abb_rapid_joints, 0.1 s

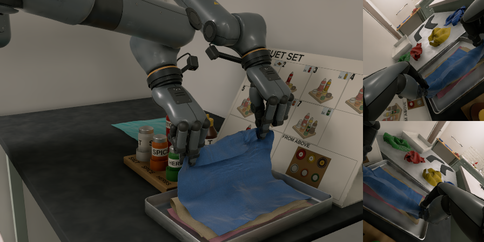R joints 81 18 -84 74 -126 89 -66, 544 62 109, -4 4 -100, 78 -62 -6, 0, tips 14 38 123, 24 48 124, 6 45 64, -14 43 56. L joints 82 63 -102 89 99 -27 -2, 660 219 126, -4 5 -100, -76 65 6, 0, tips 13 -41 124, 24 -50 125, 6 -45 64, -14 -43 56. Torso joints 709. Base. Camera 749 -626 390, -29 91 -28, 95 31 1
T_ROB_R: MoveAbsJ [80.8,18.4,-83.8,73.5,-126.4,89.3,-66.2], vmax, fine, tool0;
T_ROB_R: g_MoveTo 0.0;
T_ROB_R: Set_thumb [13.9,38.1,123.3];
T_ROB_R: Set_index [23.6,48.5,124.3];
T_ROB_R: Set_middle [5.6,44.8,63.7];
T_ROB_R: Set_ring [-13.5,42.5,56.3];
T_ROB_L: MoveAbsJ [82.5,63.2,-102.5,89.3,99.0,-27.2,-1.8], vmax, fine, tool0;
T_ROB_L: g_MoveTo 0.0;
T_ROB_L: Set_thumb [12.6,-41.3,123.5];
T_ROB_L: Set_index [23.7,-49.9,124.7];
T_ROB_L: Set_middle [5.6,-44.9,63.6];
T_ROB_L: Set_ring [-13.6,-42.8,56.0];
Set_torso [708.7];
Set_base [0.0,0.0,0.0];

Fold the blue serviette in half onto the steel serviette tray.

T_ROB_R: MoveAbsJ [80.0,17.6,-84.3,72.4,-127.0,88.2,-66.0], vmax, fine, tool0;
T_ROB_R: Set_thumb [18.9,55.2,117.1];
T_ROB_R: Set_index [22.7,32.8,116.9];
T_ROB_R: Set_middle [5.6,44.3,64.0];
T_ROB_R: Set_ring [-13.3,41.8,56.8];
T_ROB_L: MoveAbsJ [81.5,61.8,-103.7,87.8,99.2,-25.3,-2.4], vmax, fine, tool0;
T_ROB_L: g_MoveTo 0.3;
T_ROB_L: Set_thumb [18.9,-58.9,117.3];
T_ROB_L: Set_index [22.8,-33.4,117.1];
T_ROB_L: Set_middle [5.6,-44.9,63.5];
T_ROB_L: Set_ring [-13.3,-42.1,56.7];
Set_torso [709.7];
